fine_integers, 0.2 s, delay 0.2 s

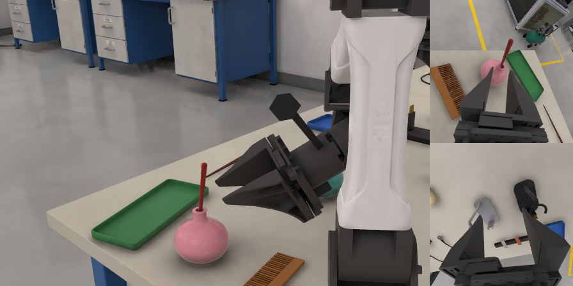R 398 -295 916, -4 -2 -100, -2 100 -2, 75. L 284 322 902, 39 78 -49, 91 -24 33, 30. Camera -254 651 1206, 81 -47 -36, -52 -85 -5
39793,-29545,91576,303,-31009,367,7500,28447,32227,90177,-17881,-16642,-13350,2995

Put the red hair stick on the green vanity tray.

39793,-29543,91576,305,-31009,367,7500,28713,33556,90539,-17965,-16681,-13219,2995
